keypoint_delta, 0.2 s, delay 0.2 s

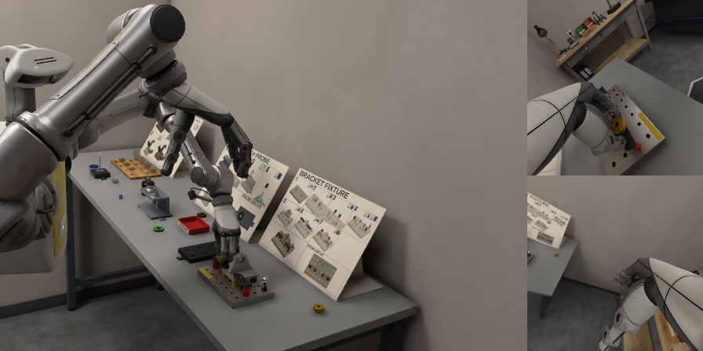R -79 273 873, 0 100 0, 97 0 23, 104, tips 9 -10 133, 25 112 135, 7 113 135, -11 113 131. L -70 740 1495, -2 100 1, -42 -2 91, 32, tips 15 -27 134, 26 -75 135, 6 -75 135, -11 -44 70. Base. Camera 815, 2 31 95, 100 -7 0

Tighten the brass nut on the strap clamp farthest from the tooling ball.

R501501499499499499499499499t500500500 L497498498493501487511499508t500500500i500501500m501500500r500500501 B500500500
